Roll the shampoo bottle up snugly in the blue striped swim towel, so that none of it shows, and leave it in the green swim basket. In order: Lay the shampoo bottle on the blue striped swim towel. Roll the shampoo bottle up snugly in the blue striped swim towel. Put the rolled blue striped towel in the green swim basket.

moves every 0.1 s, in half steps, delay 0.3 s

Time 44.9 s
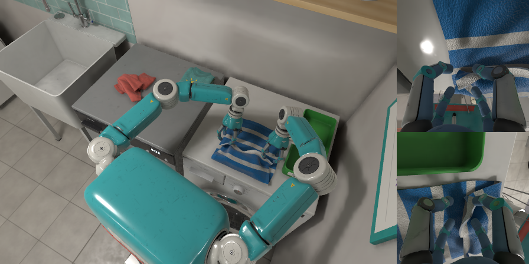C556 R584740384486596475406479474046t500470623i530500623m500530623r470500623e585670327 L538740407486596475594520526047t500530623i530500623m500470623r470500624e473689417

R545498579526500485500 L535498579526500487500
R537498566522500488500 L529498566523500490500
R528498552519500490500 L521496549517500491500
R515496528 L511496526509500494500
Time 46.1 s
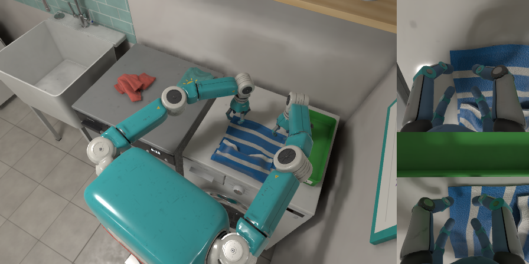C556 R599743410500600500405500469040t500473623i527500623m500527623r473500623e576685341 L549743434500600500595500530040t500527623i527500622m500473623r474500623e482691409

R502522502 L500524502m500497501r496500502
R500520500i504500502 L498522500i505500502
R498520500 L498520500
R500510500 L498512498
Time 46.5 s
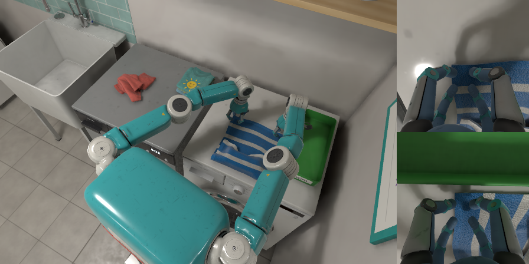C556 R601749412500600500405500468036t500475623i525500622m500524622r475500622e571694346 L550750438500600500594500533036t500525623i524500622m500476622r476500622e485697405

R500506500 Lt500502501m500498501
Rm500502501 Lt500502501i502500501m500497501
Rr499500501 Lt500503501i503500501r498500501
Rt500504500i497500501m500497501r503500501 Lt500498501i498500501m500502501r503500501
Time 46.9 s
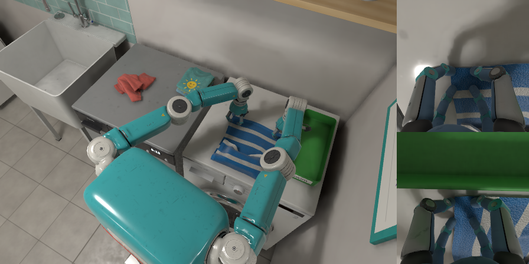C556 R601752413500600500405500468039t500474623i526500623m500526623r474500623e570697347 L550751438501600500594499533037t500525623i525500623m500475622r475500623e485698405

R498502500t500505500i496500500m500496500r504500500 L500506498t500496501i497500501m500503501r504500501
R496500499t500505500i496500500m500495500r505500500 L500502498i496500500r504500500
Rt500505500i495500500m500495500r506500500 L501502496t500494500i495500500m500505500r506500500
R496500499t500505500m500496500 L501504494t500494500i495500500m500505500r506500500
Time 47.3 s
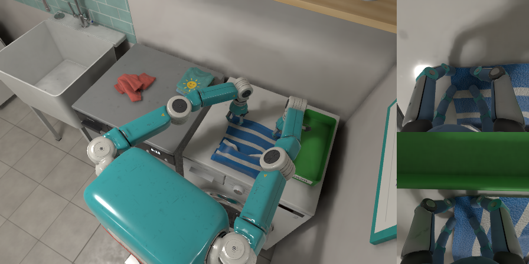C556 R600751413500600500405500468034t500477623i524500623m500524623r476500623e571696347 L550751438501600500594499533034t500524623i524500623m500476623r476500623e485698405

R496500499t500505500i496500500m500495500r506500500 L501504494t500494500i495500500m500505500
R496500499t500505500i496500500m500495500r506500499 L499504494t500494500i495500500m500505500r506500500
R496500499t500505500i496500500m500495500r507500499 L499504494t500494499i495500500m500505500r506500499
R495502497t500505500i496500500m500495500r507500499 L499504496t500494499i495500500m500505500r506500499
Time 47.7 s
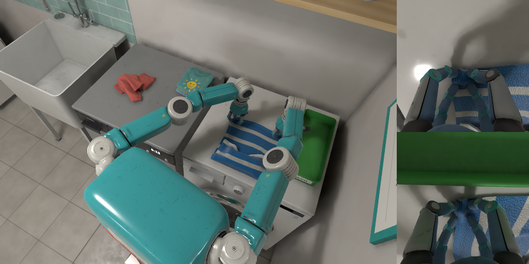C556 R600751412500600500405500468023t500483623i519500623m500519623r480500624e573694345 L550751437500600500594500533023t500518624i519500623m500481623r481500624e486698404

R495502497t500505500i495500501m500494500 L501504496t500494500i495500500m500505500r506500500
Rt500505500m500494500r506500500 L501502494t500495500i495500500m500505500r505500500
R496502499t500506500i495500500m500494500r505500500 L501504494t500495500i494500500m500505500r506500500
R496502499t500506499i494500499m500493499r506500499 L501504494t500499499i493500499m500506499r507500499
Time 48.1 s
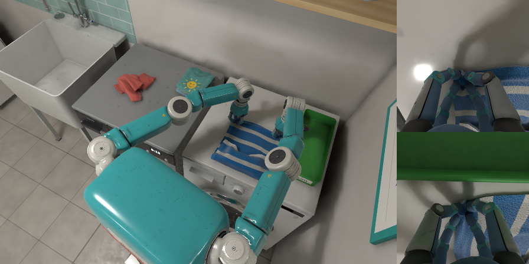C556 R599751412500600500405500468013t500489623i515500623m500515624r486500623e574692344 L551751436500600500594500533011t500511623i514500623m500486623r486500623e486698404

R496502499t500504499i493500499m500493499r507500499 Li492500499m500507499r502500499
R496504499t500502498i493500499m500492499r508500499 L503506493i497500499m500507499
R496504499t500504498i496500498m500496498r505500498 Lt500492497i489500494m500510495r511500495
R497502496t500515492i482500490m500482489r518500489 L501504494t500483491i476500484m500523485r525500485
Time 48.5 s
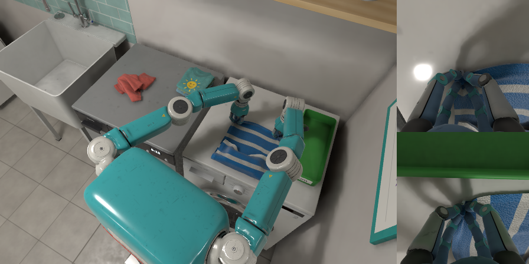C556 R598751412500600500405500468007t500490625i513500625m500511625r488500625e574691344 L551751436500600500594500533009t500511624i512500625m500489625r488500625e486697404

R495488493t500524485i471500479m500470478r530500477 L499488492t500475483i466500472m500532473r535500473
R492468487t500529479i463500469m500463468r537500467 L495468487t500474480i464500468m500535469r536500469
R493456485 L493454483t500475481m500534470
R493454485r536500468 L491456483i465500469r536500470
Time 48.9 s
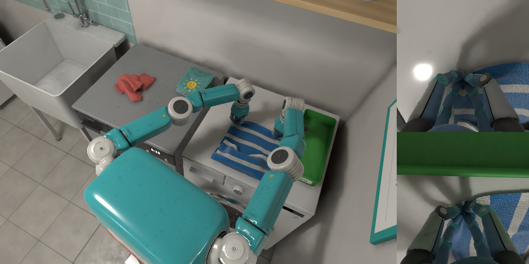C556 R597750412500600500405500468005t500491624i512500624m500509624r490500625e575689343 L551750435500600500594500533005t500509623i510500624m500490624r489500624e485697405

R494472491i465500470m500465469 L494474491
L497490496
hold
hold
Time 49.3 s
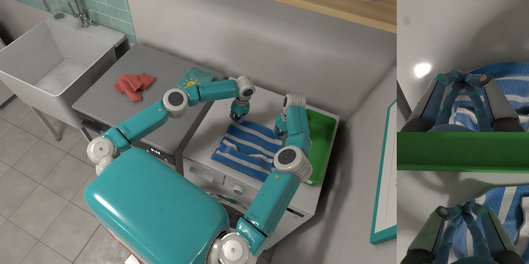C556 R596743409500600500405500468004t500492624i511500624m500509624r490500624e578682339 L550743432500600500594500533005t500509623i510500624m500491624r490500623e481691409

R493472485 L494472487
R487448474e511446470 L487444474
R483426462e511430461 L481424465
R477422455500500498500 L478418457
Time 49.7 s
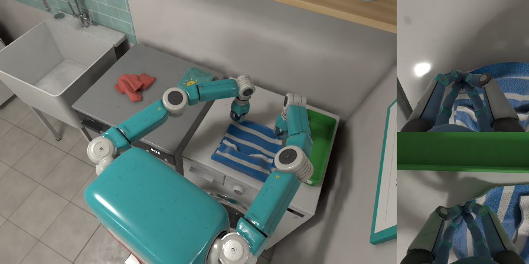C556 R596741408500600500405500468004t500492624i511500624m500509624r490500624e579680338 L549741431500600500594500533005t500509623i510500624m500491624r490500623e480689410

R476424447497500496500 L474420448
R470432438497500494500 L470430436e463444511
R464440429497500492500 L464440427500500500500
R461450422494500491500 L461450422
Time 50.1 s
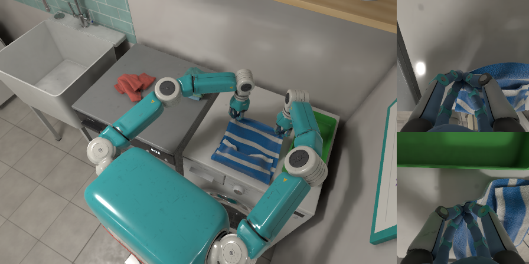C556 R591726399501600500405501468004t500492624i511500624m500509624r490500624e581664328 L545725422500600500594500533005t500509623i510500624m500491624r490500623e474678414

R458466416487500494500 L458464416492500503500
R458480414479500498500 L456478415483500507500
R458496414473502499500 L458494414479502510500
R458508414471504497500e490478479 L458508414478502512500
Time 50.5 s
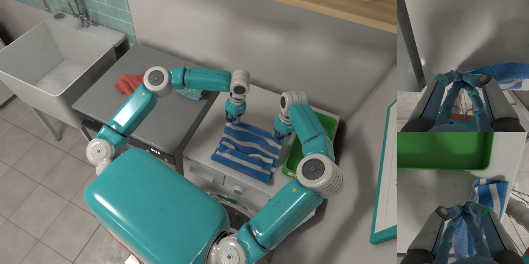C556 R583715383507600495406505468004t500492624i511500624m500509624r490500624e582651314 L537715405499600498594501533005t500509623i510500624m500491624r490500623e466668416

R461520420472504501500e494486487 L460522418478500512500
R464530429474504505500 L464530427477500510500
R471536440479504506500 L471536440479500510500
R477538451481504508500 L475536454481500510500
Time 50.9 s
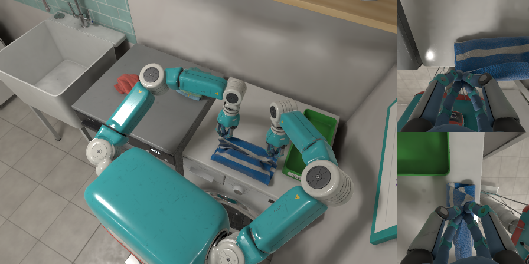C556 R574717365507597475405499469004t500492624i511500624m500509624r491500624e581646309 L528717387491598483594514531005t500509623i510500624m500491624r490500624e464669418

R481536461485504509500 L480536459485500507500
R484532468487502506500 L484532466487500505500
R490518479 L490518479492500503500
L495504493i465500470
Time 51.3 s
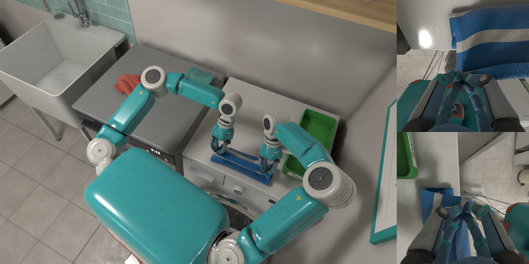C556 R569726354501592462404490473004t500492624i511500624m500509624r491500624e583648309 L523725376485594470593524529004t500509623i510500624m500491624r490500624e465676420

hold
hold
hold
hold
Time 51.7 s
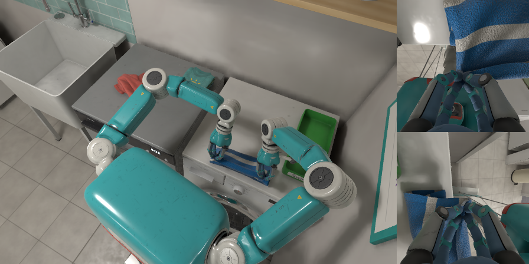C556 R568728351500591459404488473004t500492624i511500624m500509624r491500624e583649309 L521728373484593467592526528004t500509623i510500624m500491624r490500624e465678421

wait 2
L498498498
R499500496t500517489i474500482m500474481r526500481 L497500496t500482487i472500478m500527478r529500478
Rt500483505i511500503m500511503r490500503 Lt500503497i495500493m500504493r505500493
R497500496t500448503i552500502m500553503r447500502 L497500496t500518500i520500499m500479499r480500499
R497500496t500444501i561500498m500562499r441500500 L497500496t500523501i527500500m500473500r474500500
Rt500458496m500552495r448500495 Lt500526501i528500501m500472501r472500501
R494498503502500500500t500477494i524500494m500526493r474500494 L492496501502500500500t500514501i515500501m500485501r486500501
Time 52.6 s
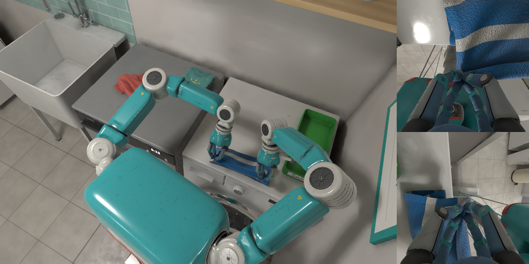C556 R568729351500591459404488473016t500484627i515500625m500513625r486500626e583649309 L521728373484593467592526528008t500511621i511500622m500489622r488500622e465678421

R490498510506500499500m500509496r490500496 L483492505506500497500i505500500m500495500r495500500
R486498515508500499500 L479490508508500497500
R487496517508500499500 L479488508506500497500t500499500r501500500
R487496517508498499500t500501500m500501500 L479490508506500497500
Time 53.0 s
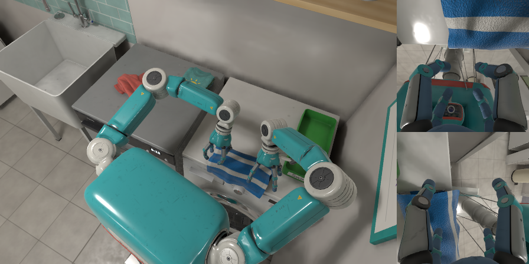C556 R567729351500592460404488473126t500429624i571500624m500571624r429500624e583649309 L520728373484593468592526528061t500537623i537500623m500463623r463500623e463677422

R486498515508498499500t500501500 L479490510508500497500
R486498515508500499500 L479488510508500497500e480480504
R488498514508500499500 L479488508508500497500
R486498515508498499500 L477490508508500497500
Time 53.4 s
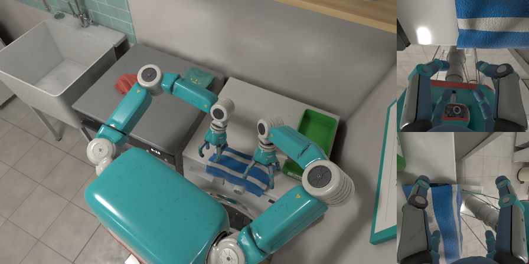C556 R564729355501594465405491472126t500427623i573500623m500573623r428500623e582649311 L516727375486595472593522530061t500537623i537500623m500463623r463500623e459674424

R486498515508498499500 L477490510508500497500
R488496514508500499500 L479490510506500497500
R488496514508500499500 L479490508506500497500
R487498517508498499500 L479490508508500497500
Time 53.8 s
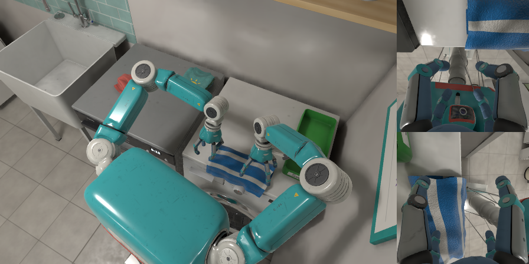C556 R562729359503595470405494471126t500427623i573500623m500573623r427500623e580648312 L511725378489597477593518531060t500537623i537500623m500463623r463500623e454670425

R487498517508498499500 L479490508508500497500
R486498515508500499500 L479490510508500497500
R488496514508500499500 L479490508506500497500
R486498515508498499500 L479488508506500497500
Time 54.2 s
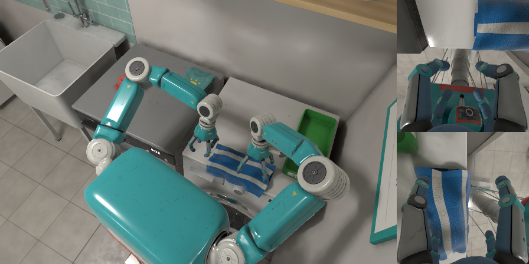C556 R559729363504597476405496469126t500427623i573500623m500573623r427500623e579648313 L507723380491598482594514532060t500537623i537500623m500463623r463500623e449668426

R486498515508498499500 L479488510508500497500
R486498515508498499500 L479490510508500497500
R488498514508500499500 L479490508508500497500
R488498514508500499500 L477490508508500497500
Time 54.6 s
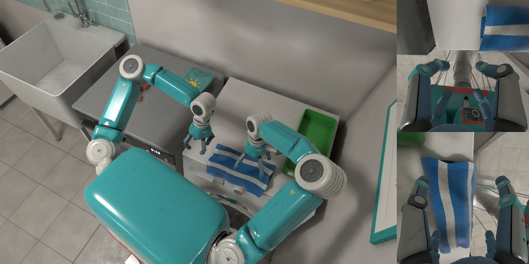C556 R557729366505598481405499469126t500427623i573500623m500573623r427500623e577647315 L503721382494599487594510532060t500537623i537500623m500463623r463500623e444666427

R488498514508498499500e487494506 L477490508508500497500
R486498515508498499500 L479490510506500497500
R486498515508500499500 L479490510506500497500
R487496517508500499500 L479490508508500499500
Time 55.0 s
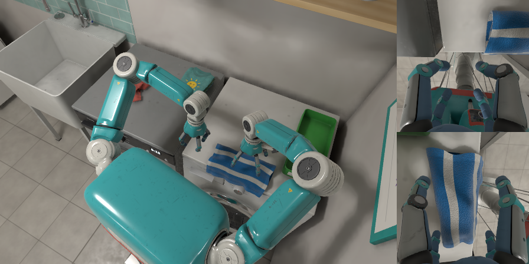C556 R555729370506599487405502468126t500427623i573500623m500573623r427500623e575646316 L498720385496600492594506533060t500537623i537500623m500463623r463500623e439664428

R488496514508498499500 L479490508508500499500
R488498512506498499500 L481490508506500497500
R490498512506500499500 L483490507506500497500
hold
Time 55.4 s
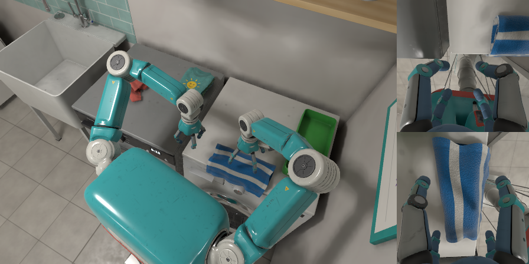C556 R552729374507599493406505468126t500427623i573500623m500573623r427500623e573646317 L494718387498600497594503533060t500537623i537500623m500463623r463500623e434663428

L496496501
R500498498
hold
R498502498
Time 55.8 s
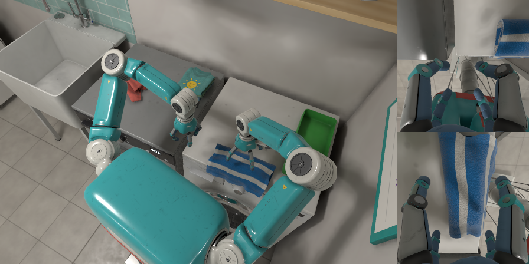C556 R550729376508600496406506468126t500427623i573500623m500573623r427500623e573645318 L491717389500600500594500533060t500537623i537500623m500463623r463500623e431662428

R497520496500498500500
R499540496500496500500
R500546498500496500500 L500498498
R500542498
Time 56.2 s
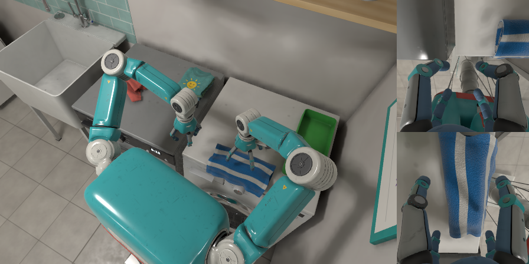C556 R550730376508600496406506467126t500427623i573500623m500573623r427500623e573646319 L491717389500600500594500533060t500537623i537500623m500463623r463500623e431662428

R498536498500498500500
R498532498
R500532498
R500530498
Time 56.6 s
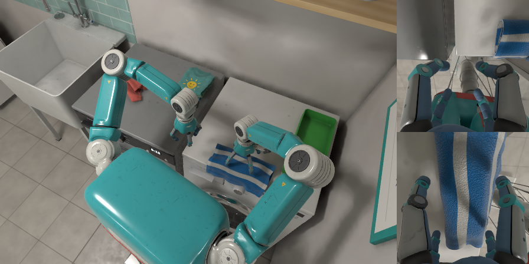C556 R550740376508600496406506465126t500427623i573500623m500573623r427500623e573650323 L491717389500600500594500533060t500537623i537500623m500463623r463500623e431662428

R500518498
hold
hold
hold
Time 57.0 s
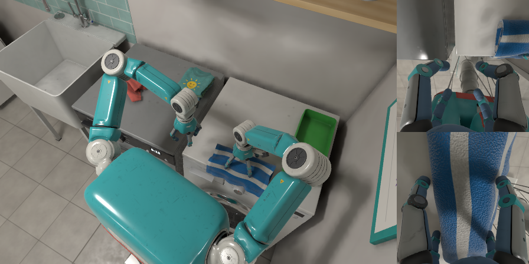C556 R550747376508600496407506465126t500427623i573500623m500573623r427500623e574653325 L491717389500600500594500533060t500537623i537500623m500463623r463500623e431662428

hold
Rt500508500i491500500m500491500r509500500
R498498498t500512500i488500500m500488500r512500500
Rt500511500i489500500m500489500r511500500
Rt500508500i489500500m500489500r511500500
Rt500506500i489500500m500488500r511500500
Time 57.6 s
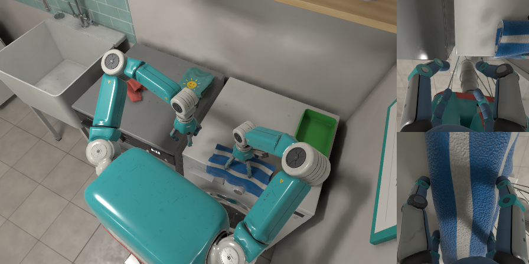C556 R550748376508600496407506465123t500432624i568500624m500568624r433500624e574653325 L491717389500600500594500533060t500537623i537500623m500463623r463500623e431662428

Rt500506500i488500500m500488500r511500500
Rt500507500i488500500m500487500r511500500
Ri499500500m500499500r512500500
Rt500502501i492500501m500492501r507500501
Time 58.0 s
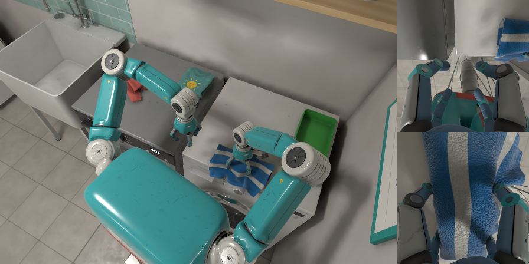C556 R550748376508600496407506465103t500441623i558500623m500558623r445500623e573653325 L491717389500600500594500533060t500537623i537500623m500463623r463500623e431662428

Rt500511501i479500500m500479500r519500499
Rt500520500i467500497m500467497r530500496
Rt500522499i466500496m500466496r532500495
Ri467500495m500467495r532500495
Rt500521498r532500494
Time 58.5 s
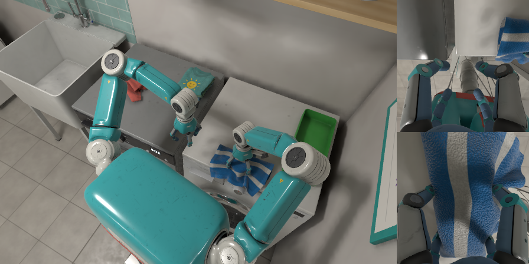C556 R550748376508600496407506465097t500444624i553500623m500554623r448500623e573653325 L491717389500600500594500533060t500537623i537500623m500463623r463500623e431662428

Rm500467494
Rt500521498i467500494m500466494r533500494
Ri466500494
Rt500522498
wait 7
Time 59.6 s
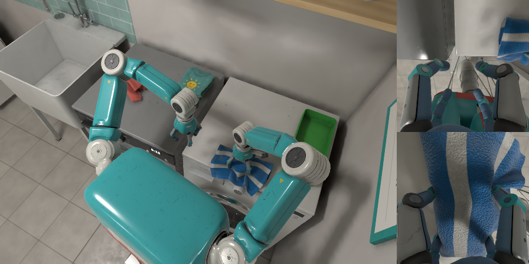C556 R550748376508600496407506465094t500446623i553500623m500553623r449500623e573653325 L491717389500600500594500533060t500537623i537500623m500463623r463500623e431662428

hold
R500484502
R503460506
R504442509
R506432509
R512438512500496500500
R519448517500490500500
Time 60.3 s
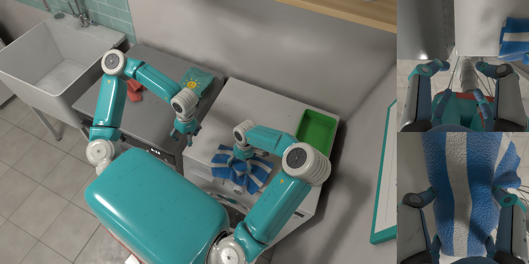C556 R551743377508600496407506465094t500446623i553500623m500553623r449500623e574650323 L491717389500600500594500533060t500537623i537500623m500463623r463500623e431662428

R526462520500482500500
R530474521500472500500
R534484520500466500500
R534490520500466500500m500465494
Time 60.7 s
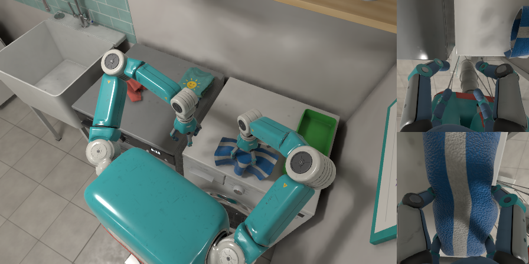C556 R554731380508600497409506460094t500446623i553500623m500553623r449500623e575649320 L491717389500600500594500533060t500537623i537500623m500463623r463500623e431662428

R535494522500464500500
R535494522500464500500
R536492520502464500500
R534492520502464500500e509512502
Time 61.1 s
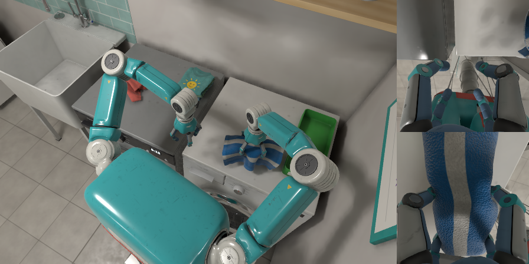C556 R562729385508600499421506439094t500445623i552500623m500553623r449500623e579653320 L491717389500600500594500533060t500537623i537500623m500463623r463500623e431662428

R537492522500464498500
R535494522500464498500
R534494520500464500500i467500494
R534492520500466500500
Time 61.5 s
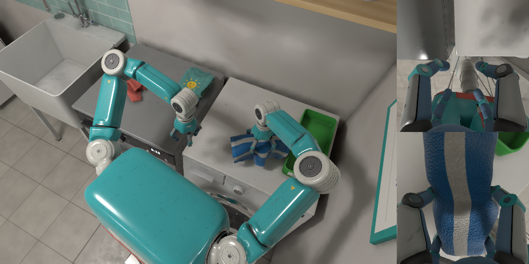C556 R570728390508600501440506420094t500445623i552500623m500553623r450500623e581656321 L491717389500600500594500533060t500537623i537500623m500463623r463500623e431662428

R534492520500466500500
R535494522502464500500
R537494522502462500500
R536492520500464500500
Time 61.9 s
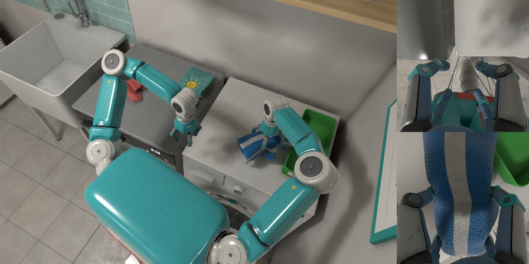C556 R578728395508600503463506407095t500445623i551500623m500553623r450500623e583661323 L491717389500600500594500533060t500537623i537500623m500463623r463500623e431662428

R535492522500464500500r533500493
R535492522500464500500
R535492522500464500500
R536492520500464498500
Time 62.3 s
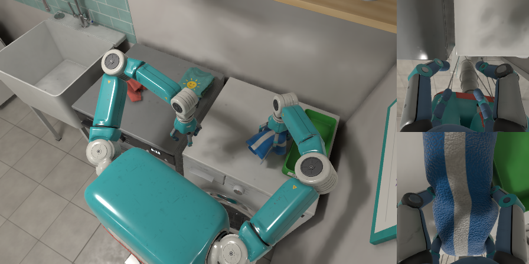C556 R586727400507600505489506401095t500445623i551500623m500553623r450500623e585666325 L491717389500600500594500533060t500537623i537500623m500463623r463500623e431662428

R534494520502464498500
R532492520502466500500
R523494514500474500500
R509494506
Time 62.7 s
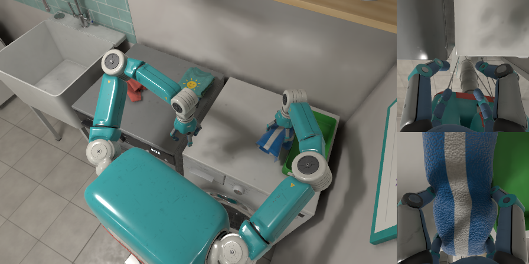C556 R594726405505600507516506401095t500444623i550500623m500553623r450500623e584671329 L491717389500600500594500533060t500537623i537500623m500463623r463500623e431662428

hold
R500494498
hold
hold
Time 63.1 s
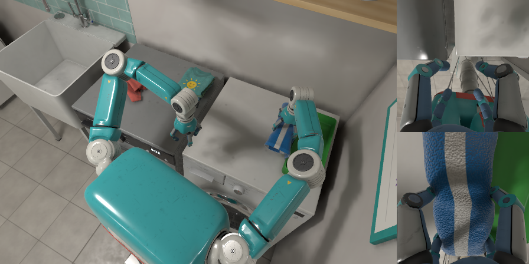C556 R598726407504600508530506405096t500444623i550500623m500553623r451500623e583674332 L491717389500600500594500533060t500537623i537500623m500463623r463500623e431662428

hold
hold
hold
R498496498500498500500
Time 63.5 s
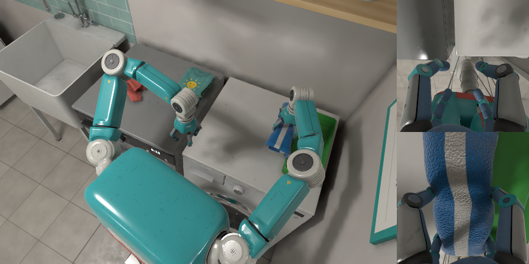C556 R598726407504600508530506405096t500444623i550500623m500553623r451500623e583674332 L491717389500600500594500533060t500537623i537500623m500463623r463500623e431662428

hold
hold
R500494498
R509496492
R533496480
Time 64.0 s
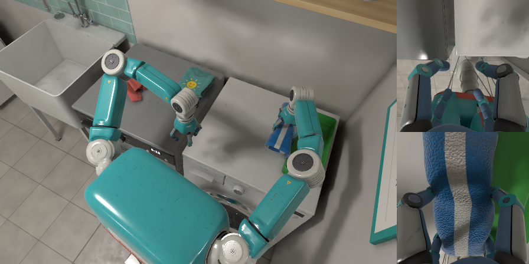C556 R598726407504600508530506405096t500444623i550500623m500553623r450500623e583674332 L491717389500600500594500533060t500537623i537500623m500463623r463500623e431662428

R559498467
R574498460
R577502457
R570508461
